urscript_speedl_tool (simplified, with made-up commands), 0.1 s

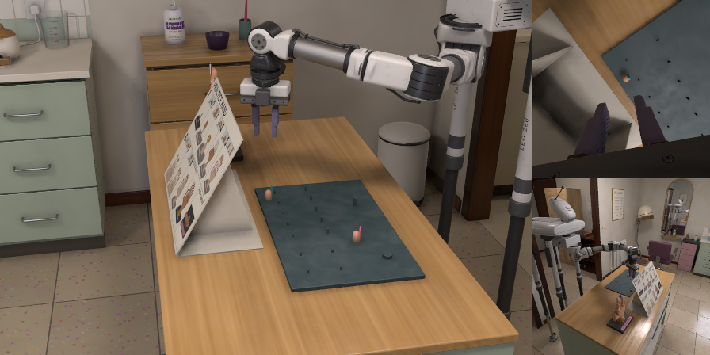R -4 638 1594, 0 100 0, 98 0 -17, 31. Base. Camera 825, 0 43 90, 100 0 0

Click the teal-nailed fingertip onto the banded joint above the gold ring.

speedl(in_tool([-0.029, 0.013, 0.256, 0.00, 0.01, 0.08]), a=5)
rq_move(182)
set_base([0.000, 0.000, 0.00])
